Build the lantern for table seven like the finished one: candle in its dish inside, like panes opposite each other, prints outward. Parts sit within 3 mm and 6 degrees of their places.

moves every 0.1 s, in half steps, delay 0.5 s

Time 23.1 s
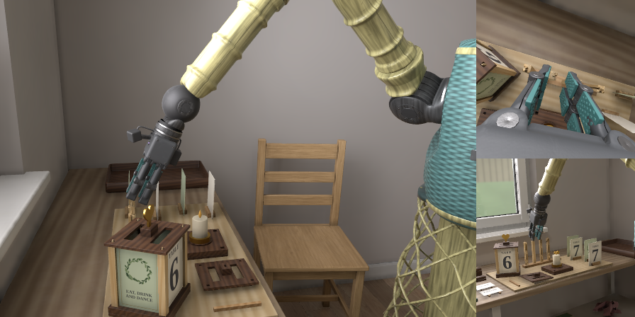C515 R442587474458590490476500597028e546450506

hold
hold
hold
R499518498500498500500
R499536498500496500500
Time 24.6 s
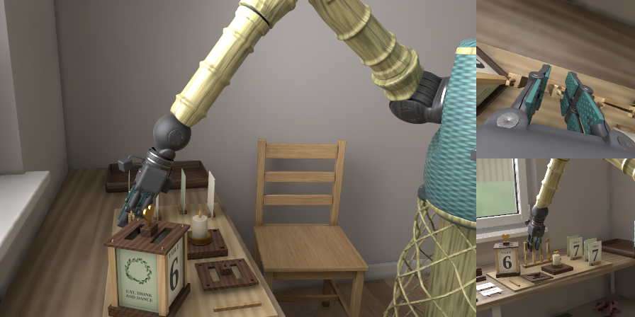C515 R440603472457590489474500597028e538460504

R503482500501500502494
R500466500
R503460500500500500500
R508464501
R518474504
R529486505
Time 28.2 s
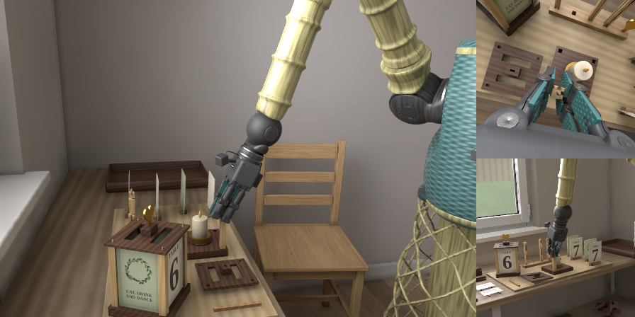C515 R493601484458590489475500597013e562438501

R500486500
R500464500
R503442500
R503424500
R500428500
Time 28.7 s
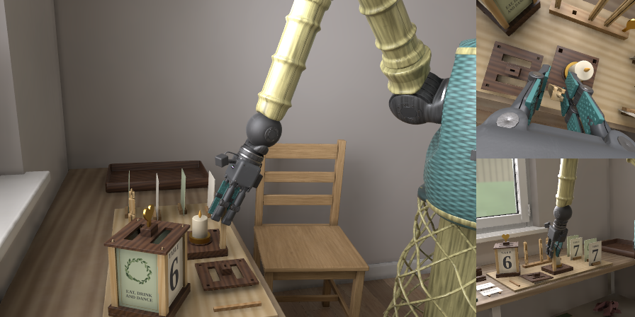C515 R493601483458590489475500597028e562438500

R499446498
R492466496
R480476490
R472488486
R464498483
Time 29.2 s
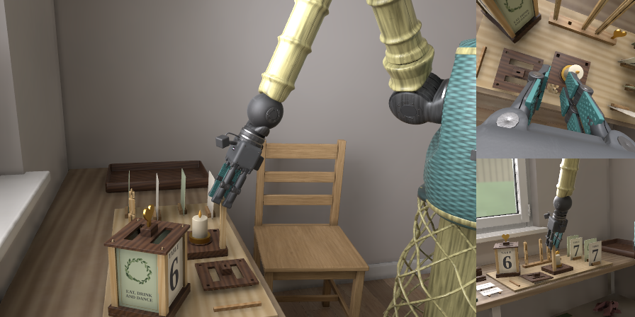C515 R493586484457590489475500597028e572429506

R449506476
R429512467
R412514459
R403514457500502503500
R402514455
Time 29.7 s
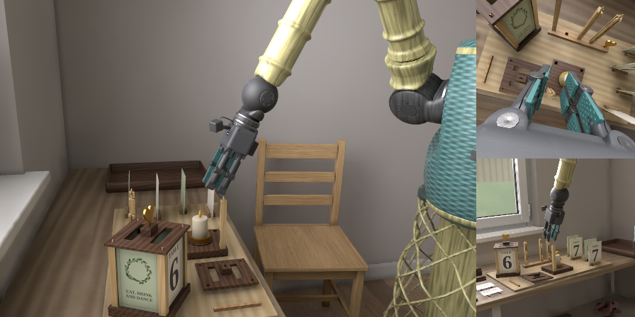C515 R488581481458590489475500597028e573428507

R402514455
R406514457
R411514460e449554489
R431516467
R457520480
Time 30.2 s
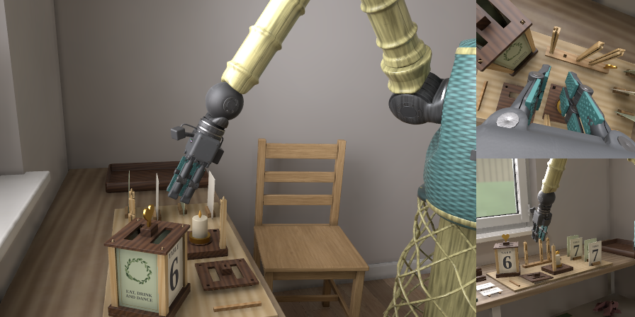C515 R464585470457590490476500597028e561440500

R479524489
R492526496
R500522500
hold
hold
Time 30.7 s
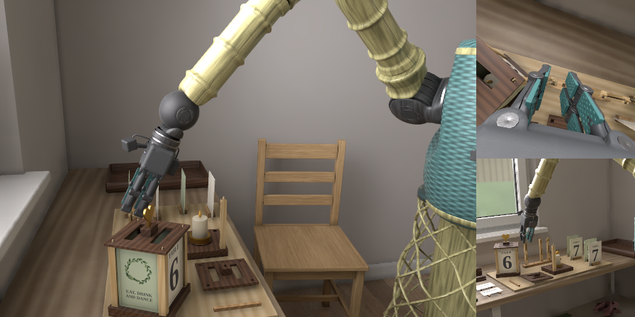C515 R443590461457590490476500597028e548453496

R503498500
hold
hold
R500520500
R503536500
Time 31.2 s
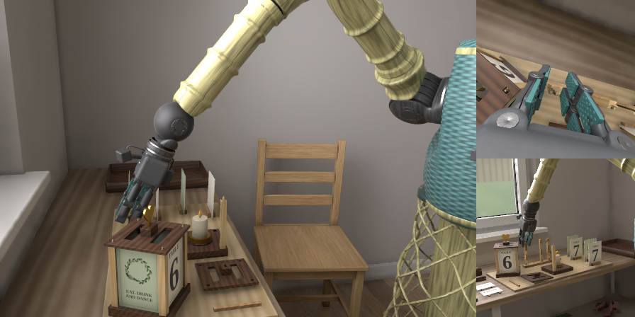C515 R443594460457589489476500597028e546456495

R500542500500498500500
R500534500500498500479
R501520502
hold
hold
R502494499
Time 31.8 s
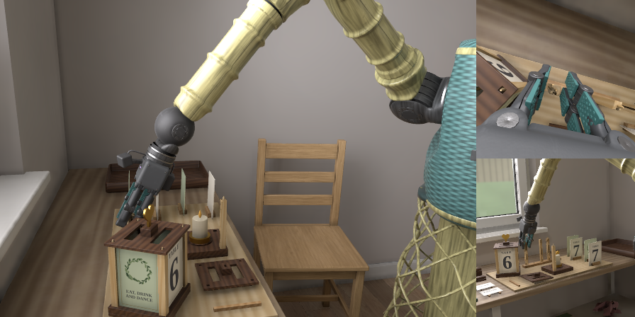C515 R443599460457590489476500597028e544460494

R502482499
R500466500
R501460502
R504462505500502500500
R504462515500510500500
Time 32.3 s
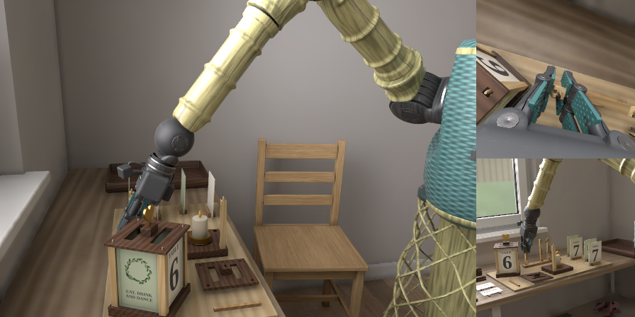C515 R443603460457590489475500597013e543461494

R507464525500518500500
R508474529500518500500
R508488529500518500500
R508500537503522500500
R513502546503530500500
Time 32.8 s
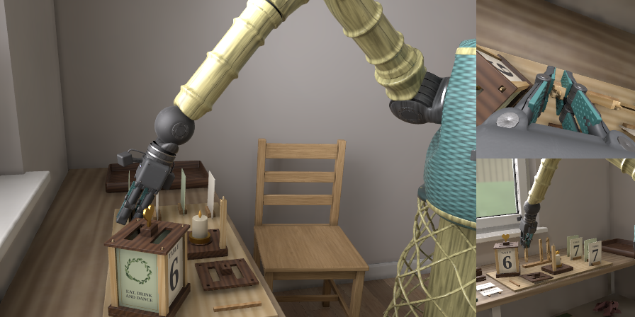C515 R443594461457589489477500597013e547455495

R522500561500542500500
R532500574500552500500
R539502579502558499500
R547504577502560499500
R558504571503562500500
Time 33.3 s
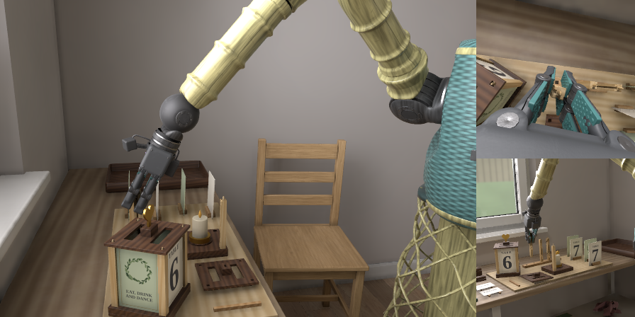C515 R445590470455590498496500600013e554453488

R564500566503564500500
R573502558502564499500
R578504551502562499500
R584504546502562499500
R587502536502560499500
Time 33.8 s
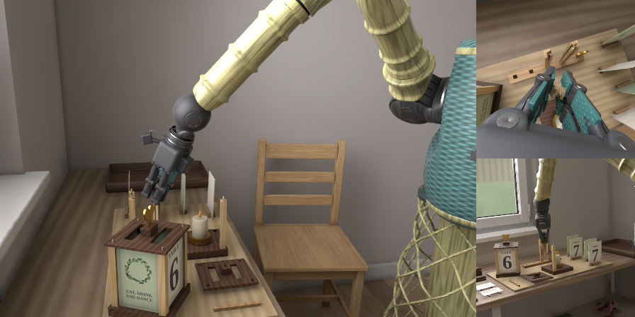C515 R455591490460590519545501590013e566457471

R579502527502550499500
R565504518502540499500
R543514512500528497500
R525522506500516497500
R512522503
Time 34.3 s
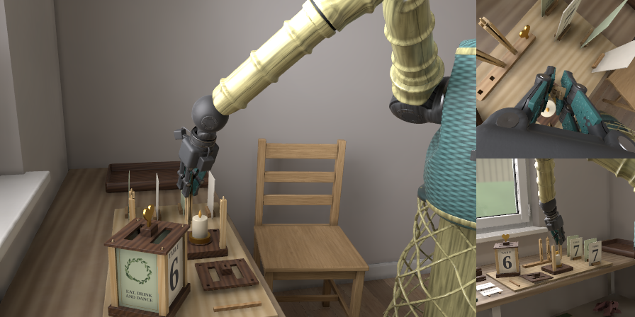C515 R477592506479590539589501545013e579466455

R506516501
R503508500
R500504500
hold
hold
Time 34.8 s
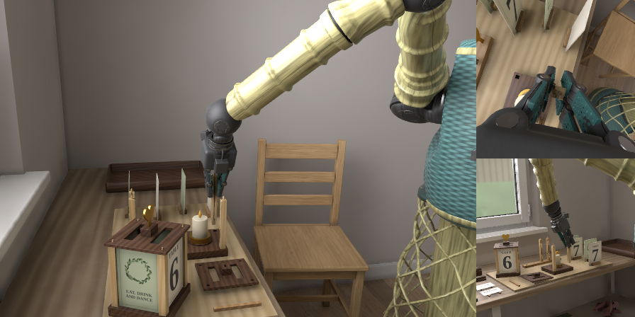C515 R488595509489590543597500524013e583471449

R502504499
R503512500
R501516502
R500516500
R500516500
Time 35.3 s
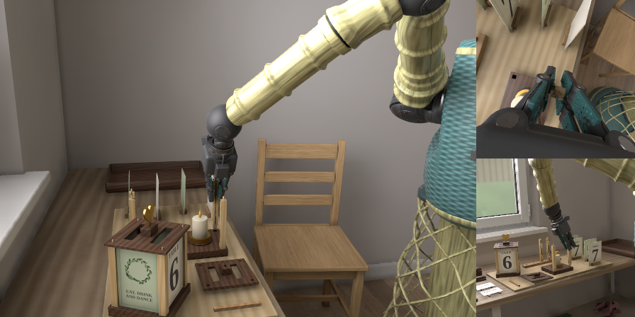C515 R488597509490590543597499525013e582472449

R500514500
R500508500
hold
hold
R500502500500500500515
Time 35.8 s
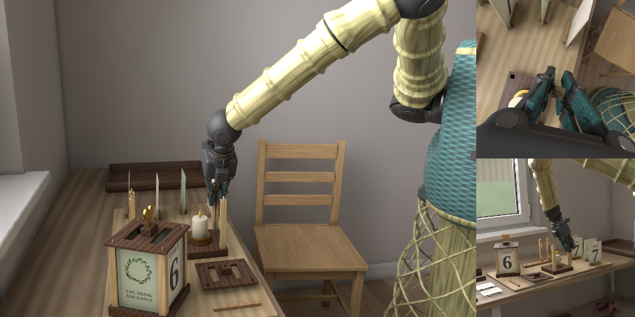C515 R488600509490590543597499525013e581474449

hold
hold
hold
R502486499
R502464499
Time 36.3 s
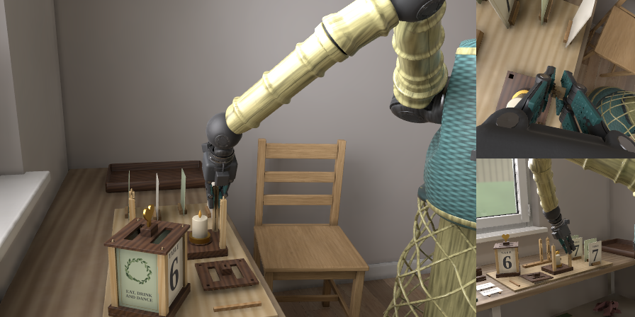C515 R488602509489589543597499525014e580474449

R502442499e519458515
R503424500e521438530
R501428502e522446526
R498446501e518468514
R496464498502496499500
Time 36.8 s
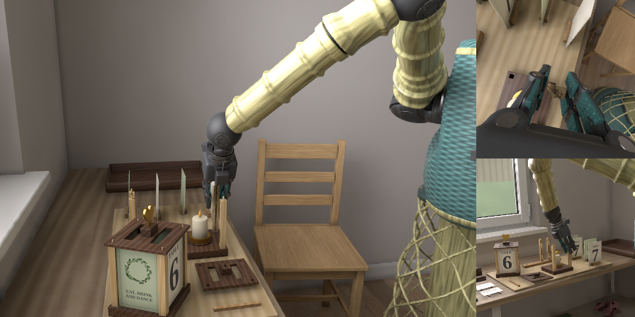C515 R488599509489589543597500525028e582473449

R486472495500490500500
R479480496500484500500
R474490495500480500500
R463496491500468500500
R447496488500456500500
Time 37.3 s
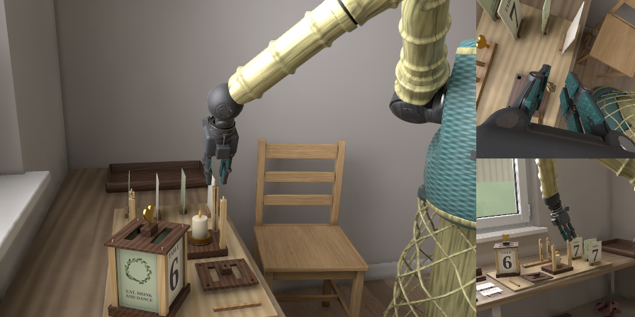C515 R488583509489589543597499526028e587461454

R435496488500446500500
R426498486498438501500
R421502483498434501500
R421506483498434501500
R422510482498434501500
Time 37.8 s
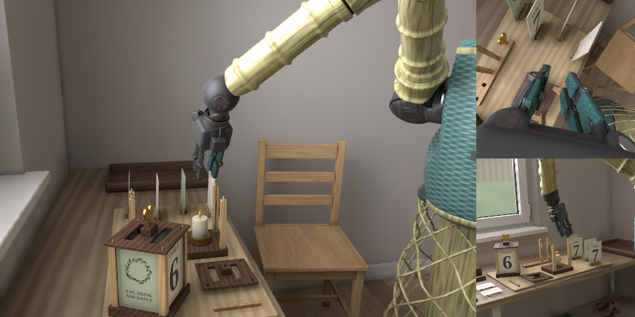C515 R477580506477589538584499554028e583456460

R421512483498432501500
R421518483498432501500
R422522482498434501500
R429522484498440501500
R442520487498448501500
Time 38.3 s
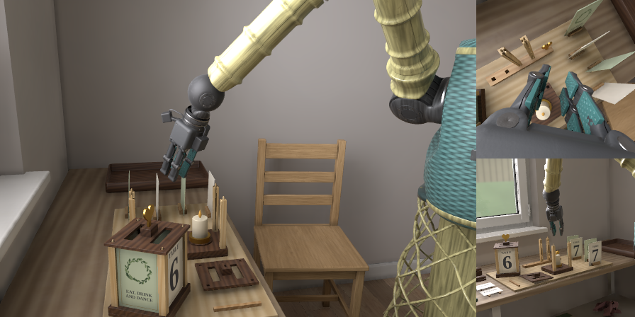C515 R455581502460590518538499593028e566446484

R457520490498460501500
R472526494498474501500
R486530495498486501500
R498530497
R502520499
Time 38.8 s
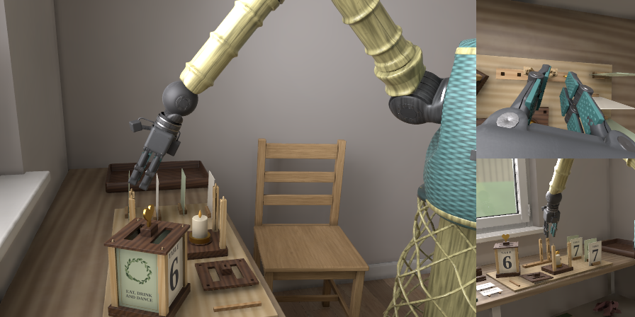C515 R438587498456590496488499599028e543447517

R503510500
hold
hold
hold
R500516500
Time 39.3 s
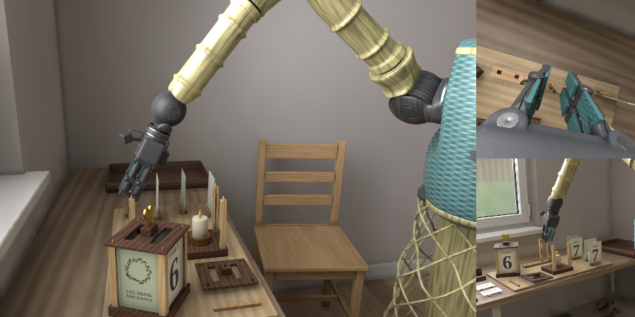C515 R434594497457590490475499597028e536453526

R497534500
R497542500
R500534500
R502516499500498500500
hold
R503498500
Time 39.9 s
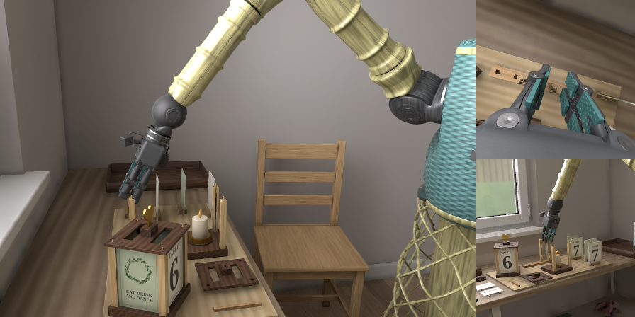C515 R434596497457590489476500597028e534455525

R503500500500500500479
hold
hold
hold
R500496500
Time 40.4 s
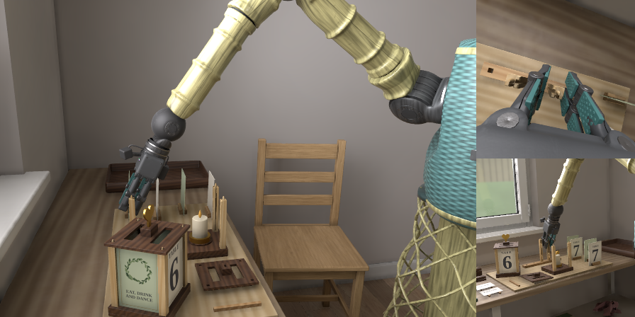C515 R434602497457590489475500597028e532458525

R500482500
R502466499
R504460499
R507464499
R517474502
